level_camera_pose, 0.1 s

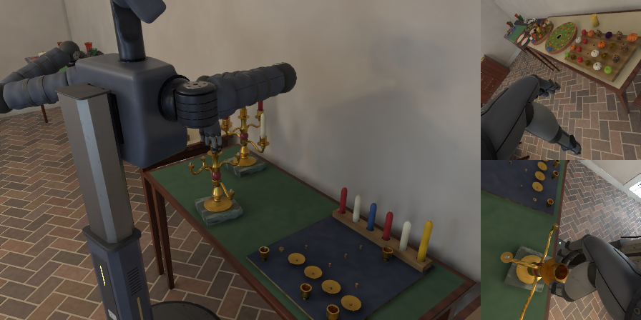R -109 598 1301, -6 97 25, 20 26 -94, 33, tips 15 22 124, 24 70 125, 6 71 126, -10 40 66, -21 39 60. L -642 466 1567, 0 100 0, 19 0 -98, 96, tips 15 12 123, 21 -106 124, 4 -106 125, -13 -107 122, -28 -104 102. Camera 889, -1 45 89, 100 3 0
R473650575494597525520526406033t500500500i500500500m500500500r500500500l500500500 L340616642500600500519500402096t500500500i500500500m500500500r500500500l500500500

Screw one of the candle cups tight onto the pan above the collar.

R473650575495597526516526405013t500505500i500496500m500495500r500500499
